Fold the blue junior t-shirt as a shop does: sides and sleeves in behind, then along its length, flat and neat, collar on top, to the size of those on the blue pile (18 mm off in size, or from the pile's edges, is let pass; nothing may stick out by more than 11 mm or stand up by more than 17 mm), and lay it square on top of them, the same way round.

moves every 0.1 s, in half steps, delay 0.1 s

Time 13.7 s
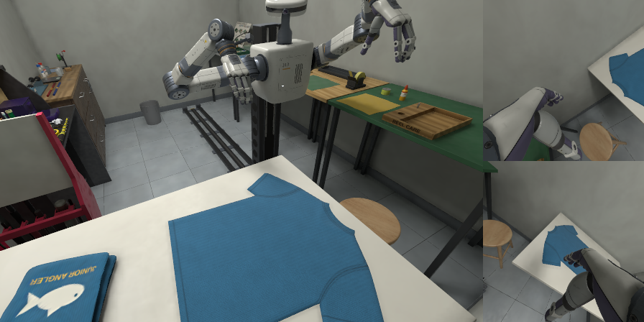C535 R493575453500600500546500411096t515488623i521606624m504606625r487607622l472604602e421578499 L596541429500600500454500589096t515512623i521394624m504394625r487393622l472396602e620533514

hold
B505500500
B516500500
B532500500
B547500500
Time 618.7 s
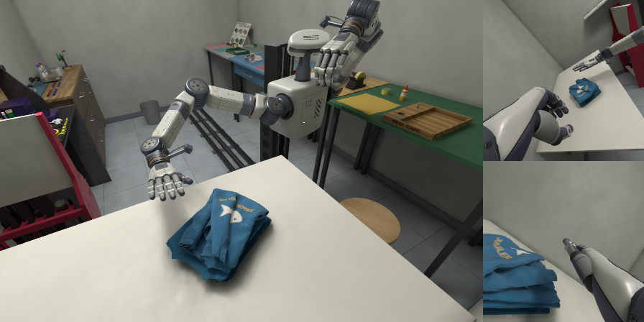C535 R448617359532570436531428438028t556604574i526641600m504653602r482644598l460623585e445581478 L554556421483597481568525569022t515472624i521434625m504435625r487433621l472432609e620541512

hold
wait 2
Rt503498501i500501499
Rt519481512i499493507m500494506r500498502
Rt521452530i497480516m500483514r502489510l502497504
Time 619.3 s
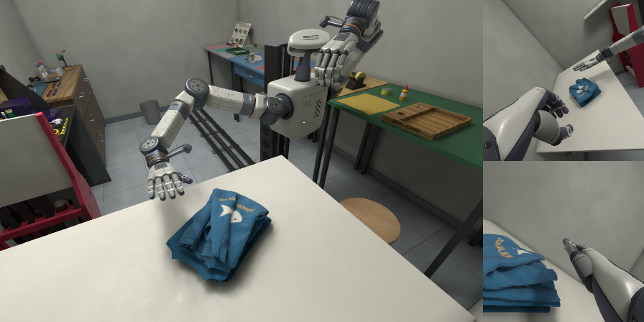C535 R447617359532570436532428438029t557603575i526641600m504653602r482644598l460623585e445581478 L554556421483597481568525569022t515472624i521434625m504435625r487433621l472432609e620541512

Rt500424544i495470521m500466520r503482515l505494507
Rt457409540i496477515m500464517r504473519l509488512
Rt446427522i498483509m500474510r503477513l509487512
Rt457456505i499491504m500485503r502482508l506491508
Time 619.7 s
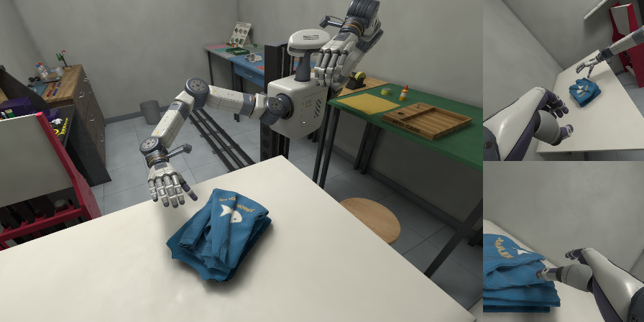C535 R447617359532570436532428438081t551519624i521613621m504617624r486622616l467615594e445581478 L554556421483597481568525569022t515472624i521434625m504435625r487433621l472432609e620541512

Rt480479497r501489504l503494504
Ri500498501m500496500l502496503
Rt493497499
Rr500499500l501498502
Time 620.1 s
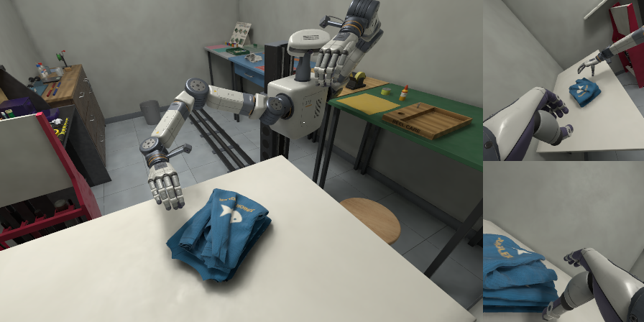C535 R447617359532570436532428438096t520488623i521606624m504607625r487607622l471606601e445581478 L554556421483597481568525569022t515472624i521434625m504435625r487433621l472432609e620541512

Rt496503501i500497501m500497500r500497500l500497502
R500502500l500498501
R501504497t500504501i500496501m500496500r500496500l500497502
R501506497t500507502i500497501m499500500r500497500
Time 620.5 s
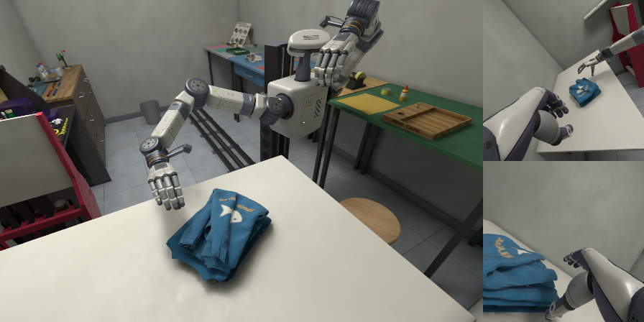C535 R447617359532570436532428438096t515490624i521604625m504604625r487604622l472602604e445581478 L554556421483597481568525569022t515472624i521434625m504435625r487433621l472432609e620541512

R501506497t500515503i500493502m500498501r500495500l500498501
R502506499t500504501i500497501m500499500
R502504499t500514502i500492502m500495500r500496500l500497501
R503504498t499495498i500501499m500498499l500499500
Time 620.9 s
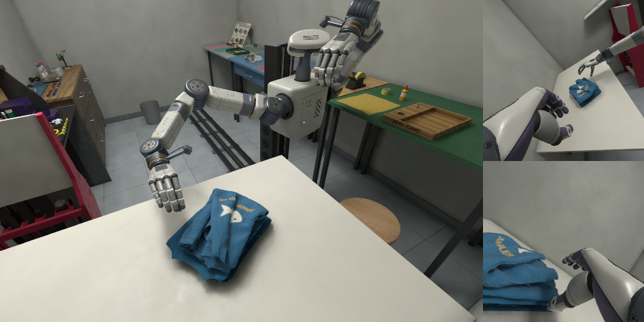C535 R448618359532570436532428438085t515500626i521598627m504602626r487599622l472599605e445581478 L554556421483597481568525569022t515472624i521434625m504435625r487433621l472432609e620541512

R501504497t500497498i500500498m500496499r500496500
R501506497t500494498i500502498m500495500r500496500l500497502
R502506499t500500499i500495499m500495500r500496500l500494503
R502506499t500504500m500494500r500496500
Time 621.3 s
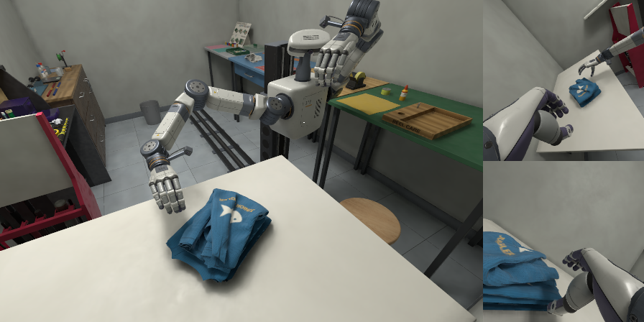C535 R448619358532570436532428438084t515498625i521597625m504597625r487595622l472597606e445582477 L554556421483597481568525569022t515472624i521434625m504435625r487433621l472432609e620541512

R502504499i500495500m500495500r500496500l501498501
R501504497t500504500i500495500m500495500r500496500l501497501
R501506497t500504500i500495500m500495500r500496500l500494501
R502506499t500504500i500495500m500495500r500496500l500497501
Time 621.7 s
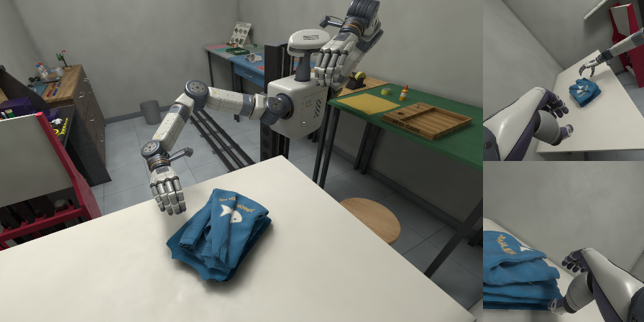C535 R448620358532570436532428438072t515503625i521590625m504590625r488590622l473592608e445582477 L554556421483597481568525569022t515472624i521434625m504435625r487433621l472432609e620541512

R502506499t500504500i500495500m500495500r500495500l500494500
R502504499t500504500i500495500m500495500r500495500
R502504499t500508500i500495500m500495500r500495500l500495500
R501504497t500504500i500495500m500495500r500495500l500497500
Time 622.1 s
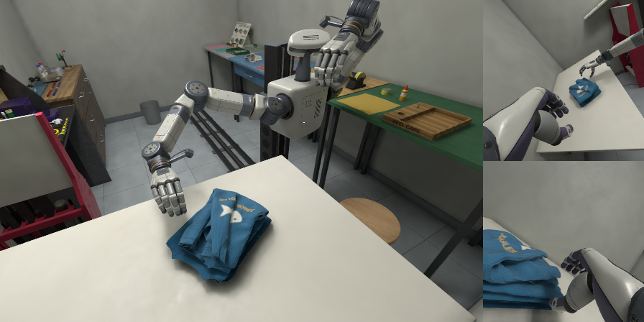C535 R449621358532570436532428438061t515507625i521583625m504584625r488584622l473584609e445583477 L554556421483597481568525569022t515472624i521434625m504435625r487433621l472432609e620541512

R502506499t500504500i500495500m500495500r500495500l500495500
R501506497t500504500i500495500m500495500r500495500
R502506499m500496500r500496500
R503504494t500504500
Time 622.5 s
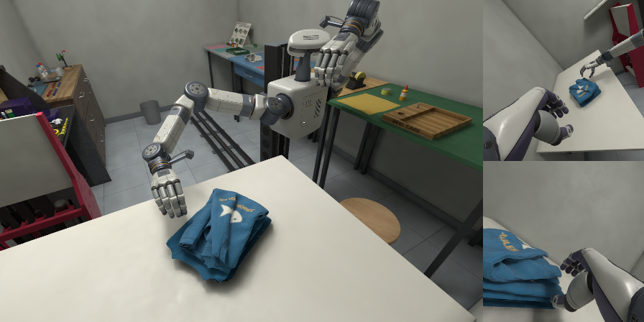C535 R449622357532570436532428438050t515513625i521577625m504578625r488578622l473579609e445584476 L554556421483597481568525569022t515472624i521434625m504435625r487433621l472432609e620541512

R504502491t500504500i500498500
R507502487t501515498i500492499m500496499
R507502484t500504499i500498500m500499500
R508502482t500498500i500502500
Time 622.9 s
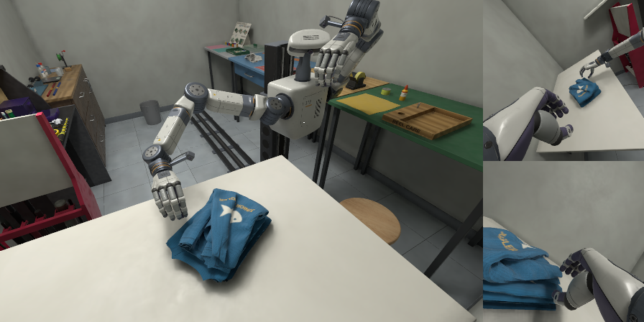C535 R450622356532570436532428438036t516523624i521572625m504575625r488577622l473579609e445584475 L554556421483597481568525569022t515472624i521434625m504435625r487433621l472432609e620541512

R508502482t499493501
R508502482
R509502479t500499500
R511502478
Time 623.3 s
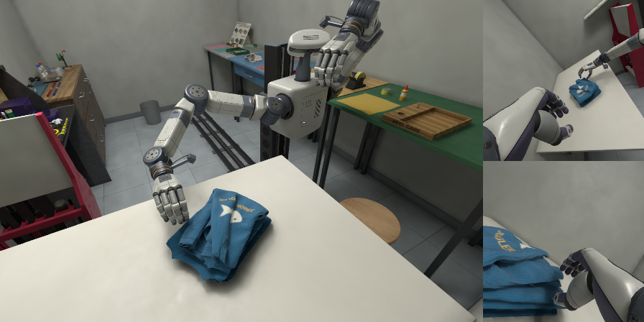C535 R451623352532570436532428438043t515518625i521576625m504575625r488577622l473579609e445585472 L554556421483597481568525569022t515472624i521434625m504435625r487433621l472432609e620541512

R511502478i500499500r500499500l500499500
R511500478
R511500478i500501500
R511502478t500501500i500499500
